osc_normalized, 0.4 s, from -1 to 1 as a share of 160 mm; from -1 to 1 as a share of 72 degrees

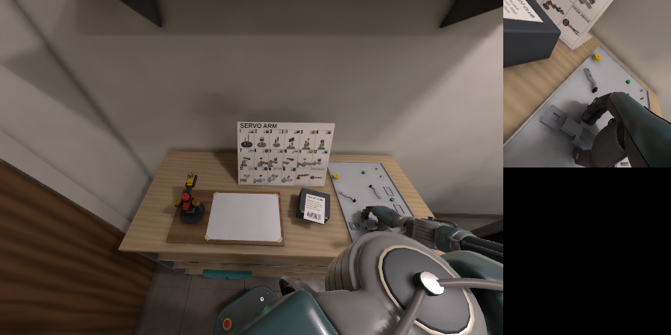R 115 -589 20, 0 0 -100, 90 -44 0, 45, tips 15 17 124, 24 77 125, 6 77 125, -10 40 66, -21 39 60. Base. Head -29 50. Camera 116 -44 694, 56 -31 -77, -49 -87 0

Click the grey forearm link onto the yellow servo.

[0.000, 0.000, 0.000, 0.000, 0.000, 0.000, 0.67, 0.000, 0.068, 0.000, 0.000, -0.076, 0.000, 0.000, -0.074, 0.002, 0.000, 0.000, 0.000, 0.000, 0.000, 0.000, 0.000, 0.000, 0.000, 0.000, 0.000]
